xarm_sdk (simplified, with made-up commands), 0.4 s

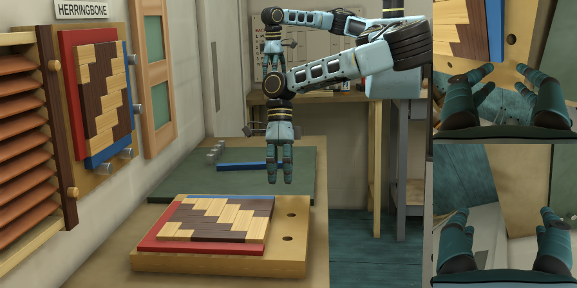R 492 -196 249, 0 0 -100, 0 100 0, 112, tips 19 -66 131, 19 66 131, -19 66 131, -19 -66 131. L 252 547 93, -7 33 -94, 21 -92 -34, 35, tips 18 26 131, 19 -26 131, -19 -25 131, -19 26 131. Base. Camera -84 1612 462, 41 -88 -24, -91 -41 -7
right.set_servo_cartesian([492.5, -195.5, 248.8, -180.0, -0.1, 180.0])
right.set_gripper_position(850)
right.move_thumb(18.6, -65.9, 131.2)
right.move_index(18.6, 65.7, 131.2)
right.move_middle(-18.6, 65.7, 131.2)
right.move_ring(-18.6, -65.7, 131.2)
left.set_servo_cartesian([252.1, 547.1, 93.0, -160.4, -0.4, 12.6])
left.set_gripper_position(268)
left.move_thumb(18.5, 25.8, 131.2)
left.move_index(18.6, -25.6, 131.1)
left.move_middle(-18.6, -25.1, 130.9)
left.move_ring(-18.6, 25.8, 130.7)
base.move(0.0, 0.0, 0.0)

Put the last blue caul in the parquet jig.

right.set_servo_cartesian([493.1, -195.4, 248.5, -180.0, -0.1, 180.0])
left.set_servo_cartesian([319.2, 447.8, 88.1, -167.5, -0.7, 15.3])
left.set_gripper_position(267)
left.move_thumb(18.5, 25.9, 131.2)
left.move_index(18.6, -25.7, 131.1)
left.move_middle(-18.6, -24.5, 130.9)
left.move_ring(-18.6, 26.0, 130.6)
